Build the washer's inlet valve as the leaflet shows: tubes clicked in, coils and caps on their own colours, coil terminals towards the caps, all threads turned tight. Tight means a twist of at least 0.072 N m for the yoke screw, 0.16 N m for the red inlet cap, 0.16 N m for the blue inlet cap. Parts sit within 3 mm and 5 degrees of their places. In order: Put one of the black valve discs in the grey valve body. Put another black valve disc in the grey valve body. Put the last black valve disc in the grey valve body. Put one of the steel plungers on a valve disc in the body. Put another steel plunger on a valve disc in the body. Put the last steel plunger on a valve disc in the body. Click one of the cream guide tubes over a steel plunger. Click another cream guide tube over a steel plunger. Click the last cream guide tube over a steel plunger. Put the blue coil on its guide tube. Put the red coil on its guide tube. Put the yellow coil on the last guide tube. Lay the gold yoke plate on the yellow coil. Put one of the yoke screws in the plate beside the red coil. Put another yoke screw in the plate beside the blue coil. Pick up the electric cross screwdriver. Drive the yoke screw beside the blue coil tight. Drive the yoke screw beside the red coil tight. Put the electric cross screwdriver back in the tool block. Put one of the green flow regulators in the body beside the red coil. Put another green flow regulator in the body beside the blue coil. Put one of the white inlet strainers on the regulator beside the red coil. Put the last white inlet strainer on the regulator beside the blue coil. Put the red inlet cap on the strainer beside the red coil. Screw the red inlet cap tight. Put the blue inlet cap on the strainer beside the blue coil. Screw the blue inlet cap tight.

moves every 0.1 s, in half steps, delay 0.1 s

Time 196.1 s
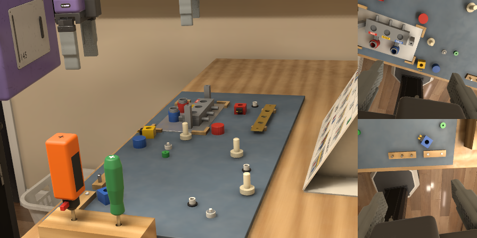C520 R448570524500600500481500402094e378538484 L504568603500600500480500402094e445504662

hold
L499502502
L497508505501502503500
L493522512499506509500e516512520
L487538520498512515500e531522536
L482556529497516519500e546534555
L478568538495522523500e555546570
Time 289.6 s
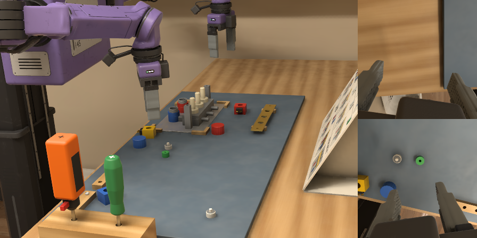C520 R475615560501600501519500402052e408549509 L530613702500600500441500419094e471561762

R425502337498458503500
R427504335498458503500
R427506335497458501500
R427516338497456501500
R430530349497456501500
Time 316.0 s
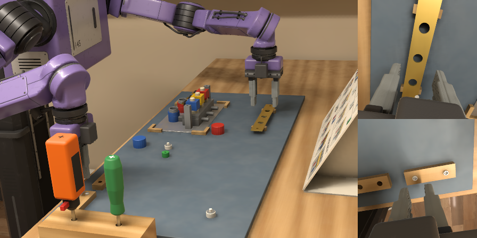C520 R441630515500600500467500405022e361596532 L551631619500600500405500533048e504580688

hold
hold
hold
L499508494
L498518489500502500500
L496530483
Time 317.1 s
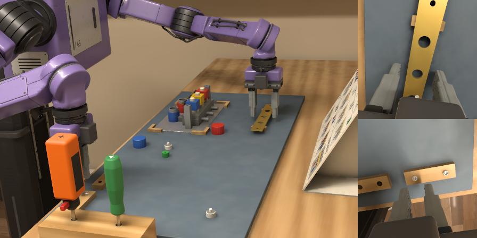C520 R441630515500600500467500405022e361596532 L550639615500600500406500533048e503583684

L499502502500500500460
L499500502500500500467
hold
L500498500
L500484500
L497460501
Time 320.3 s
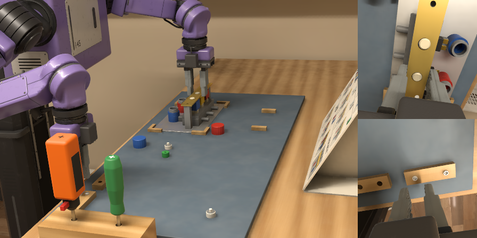C520 R441630515500600500467500405022e361596532 L506624631500600500405500532030e504580714

hold
L500500500500500500510
hold
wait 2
R500502500 L499498502
R506508499 L499484502
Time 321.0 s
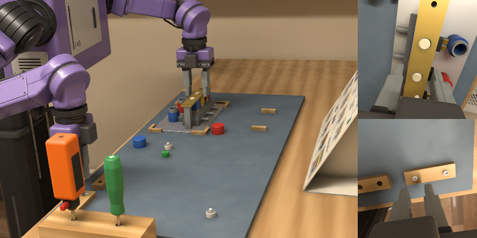C520 R441630515500600500467500405022e361596532 L506624631500600500405500532040e503580714

R510518499 L500468504e504484500
R515530498 L507456519500498500500e503474514
R518540497 L514452542500490500500e497468538
R514538500 L525460580500468500500e484466575
R509530501e504508505 L534472611500442500500e468466603
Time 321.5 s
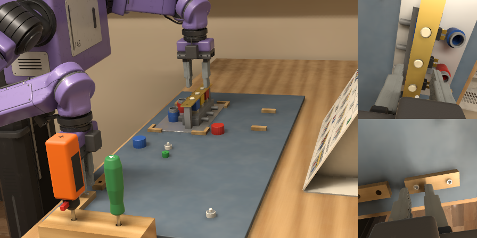C520 R443635515500600500467500405022e363598532 L507618634500600500405500530040e504577716

R503516502e498502503 L541484637500426500500e450470624
R500508500501500498478e497498501 L546494652502422501500e435472629
R500502500 L547498658502422501500e424476625
L549500659502424501500
R500502500500500500500 L549500659502424501500
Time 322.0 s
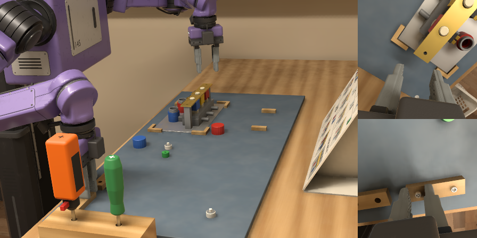C520 R444638515500600500467500405022e363599532 L516615662500600499402500482040e495571739

R500498500 L549500659502424501500
R500484500 L549500659502424501500
R499462502 L548500653500426500500
R504422509e504454464 L543500638500434500500
R511392521e510434450 L534500618500444500500
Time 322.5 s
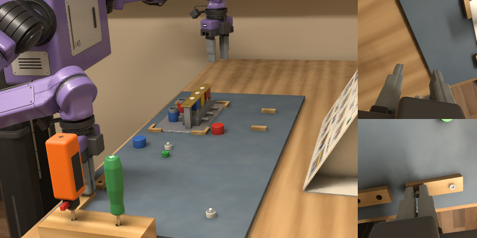C520 R444633515500600500467500406008e363595530 L527615695500600499426500432040e474563760

R524386548e524420439 L524500589502458501500
R539400577e540414433 L518500561502472501500
R554432610e562416432 L510500532
R564462630
R571484646 L502500504500498500500
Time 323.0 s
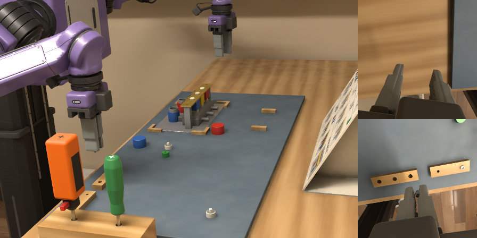C520 R452616530500600499467499405008e371579517 L531615707499600500441500419040e469562764

R573494650
R574496653
R572498652
R574498653
R574500653e690356544
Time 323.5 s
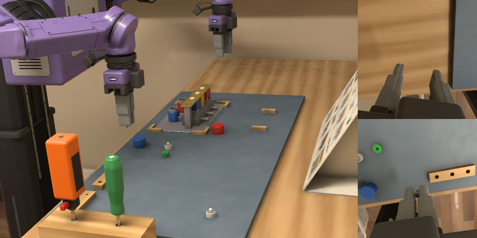C520 R466615559499600499467498406008e402547509 L531615707500600500442500419040e469562764

R575500654e688386569
R574500656e679418587
R573500657e665438602
R573498657e651458612
R573498657e636472621
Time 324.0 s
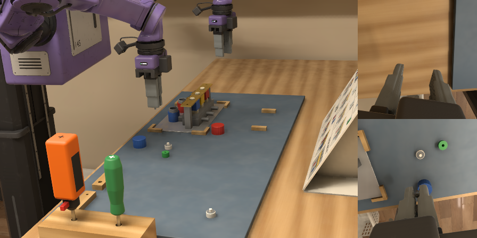C520 R482615589499600499467499405008e438529525 L531615707500600500442500419040e469562764

R574498656e621486626
R574498656e609496630
R575498654e595506634
R575498654e583514638
R575500654e572524640
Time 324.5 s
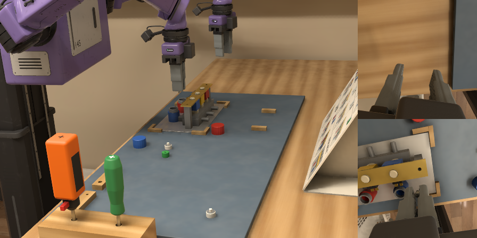C520 R495614616499600499467499405008e456527546 L531615708500600500442500419040e469562764

R574500653e560532642
R571502649e550540642
R564510635e535544631
R554518612e526546613
R538524578e515540581
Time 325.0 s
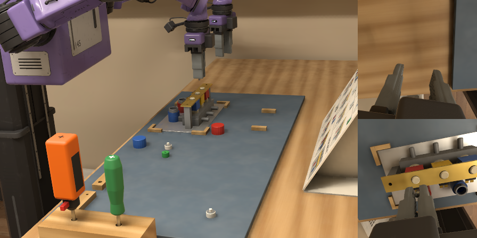C520 R510616647499600499467499405008e470535578 L531615708500600500442500419040e469562764

R522526547e510532549
R511520521
R506510506
hold
hold
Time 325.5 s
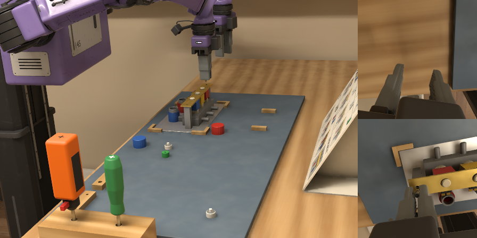C520 R513619653500600500467500405008e471539584 L531615708500600500442499419040e469562764

hold
R500504500
R501508498
R501514498
R501516498
R500518500
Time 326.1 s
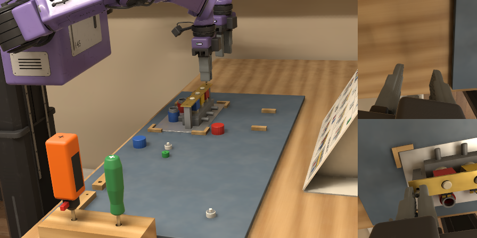C520 R514620653500600500467500405008e471540584 L531615708500600500442499419040e468562764

R500516500
hold
hold
hold
R500500500500500500510
hold
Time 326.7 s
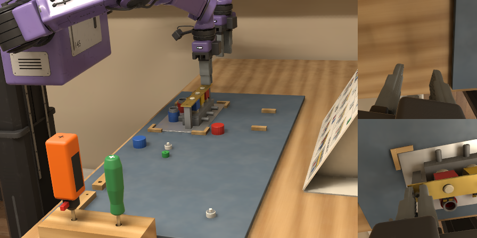C520 R514623653500600500467500405008e472541585 L531615708500600500442499419040e469562764

hold
hold
R498498499
R498484499
R498470496
R491458480
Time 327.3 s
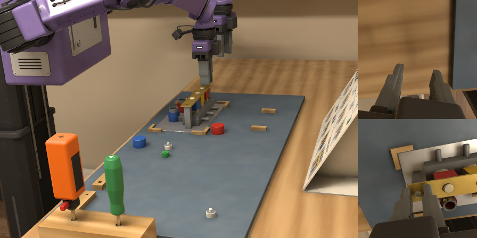C520 R513621653500600500467500405018e471540585 L531615708500600500442499419040e468562764

R481456455500500500504e492466450
R464464418e485458415
R451476386e476456385
R438488362e464458366
R431494350499500502500e450464358
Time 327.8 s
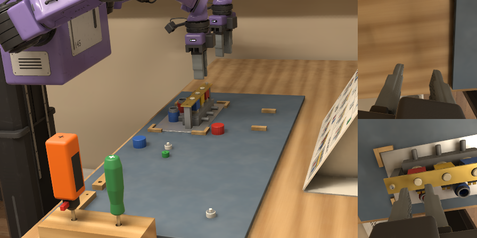C520 R508615640501600500467501405022e469533574 L531615708499600500442499419040e468562764

R428498344e439472357
R428500344e428480360
R428502344e415488361
R428502344e403498365
R427502343e389508368
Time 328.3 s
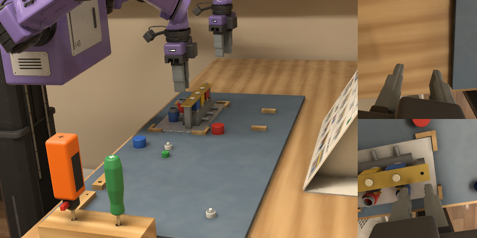C520 R493614607501600500467501405022e452528540 L531615708499600500442499419040e468562764

R427502343e376520374
R427502345e363532380
R428500344e349546391
R428500344e336562404
R427502343e324582419
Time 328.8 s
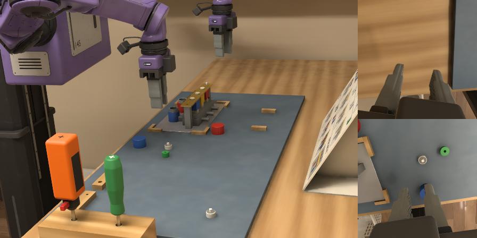C520 R479614576501600501467501405022e424534516 L531615708499600500442499419040e468562764

R426502344e315608437
R424502348
R421502351
R418504353e336678520
R415504354
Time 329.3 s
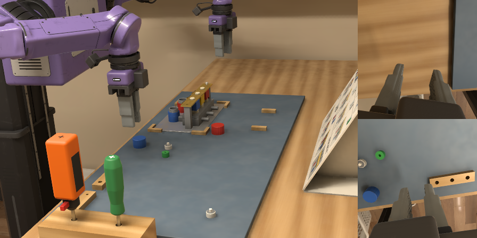C520 R465614549501600501467501406022e394555508 L531615707500600500442499419040e468562764

R411504352
R408504350
R409508352
R411522361e432570566
R418542375e447560561
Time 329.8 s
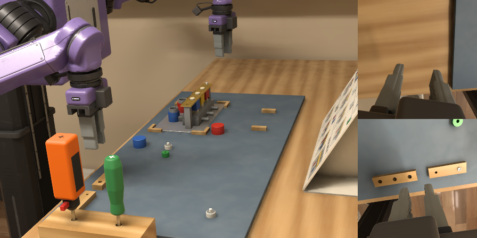C520 R448615520501600501468501405022e368583520 L531615708500600500442499419040e468562764

R436566403e463554555
R456580432e474542545
R475576461e485530531
R487560480e490518520
R495534492
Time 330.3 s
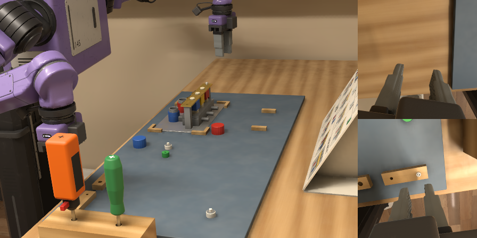C520 R437628504500600500468500405022e360594531 L531615707500600500442499419040e468562764

R497516498
hold
hold
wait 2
R506508499
R509518496
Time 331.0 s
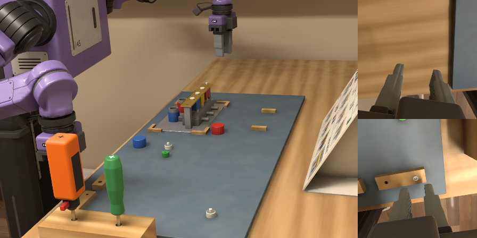C520 R437630504500600500467500405022e360594532 L531615708500600500442499419040e468562764

R515532495
R516540494
R515538495
R508530498
hold
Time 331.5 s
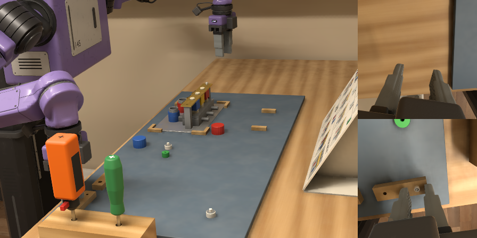C520 R440637503500600500467500405022e362597531 L531615707500600500442499419040e468562764

R500508500500500500478e504510505
hold
hold
hold
R500498500
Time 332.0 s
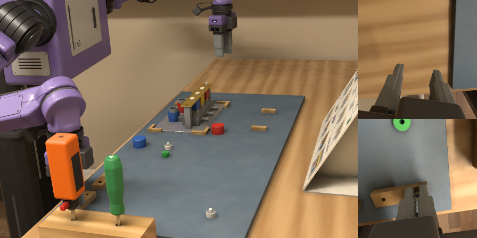C520 R440638503500600500467500405008e362598532 L531615708500600500442499419040e468562764

R500482500
R501458503
R505418510e499452468
R515388526e504432456
R530384554e514424447
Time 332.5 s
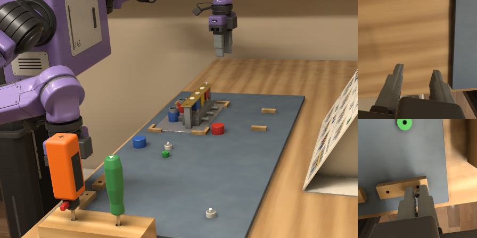C520 R440628504500600499467500406008e362592528 L531615707500600500442500419040e469562764

R545402585e526420443
R563436618e542424441
R573466639e566428440
R580486650
R583494654
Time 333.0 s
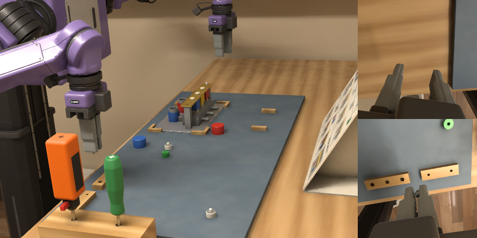C520 R452615525499600499467499405008e371577516 L531615708500600500442500419040e469562764

R583498657
R582498658
R582498658
R583498657
R583498657e688372536
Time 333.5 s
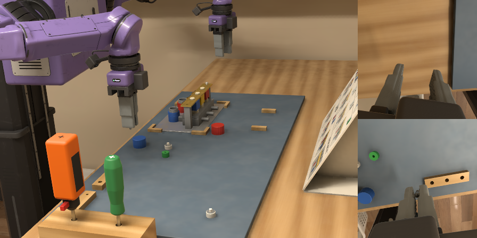C520 R469614556499600498467498405008e402549508 L531615707500600500442500419040e469562764

R583500657e686396561
R584500659e679422580
R584500659e668440597
R583500661e655458610
R580502657e639474616
